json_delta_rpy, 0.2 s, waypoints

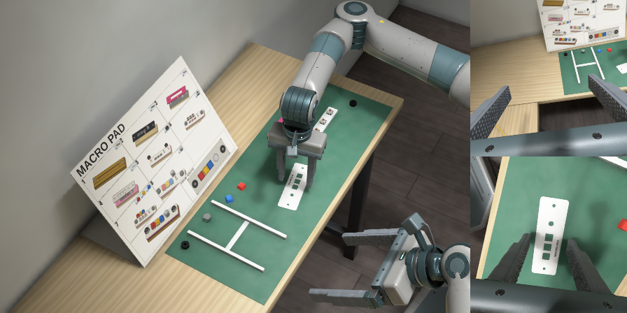R 536 -275 35, 0 0 -100, 90 -43 0, 60. L 534 154 320, 69 -43 -58, -57 -82 -7, 128. Base. Camera 721 806 1423, -2 -64 -76, -100 8 -4

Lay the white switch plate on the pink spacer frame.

{"right": {"position": {"x": -0.2, "y": -0.4, "z": -22.1}, "rotation": {"roll": 0.0, "pitch": -0.1, "yaw": 0.0}}, "left": {"position": {"x": -0.1, "y": -0.1, "z": 0.0}}, "base": {"forward": -0.1, "left": 0.0, "turn_left": 0.0}}
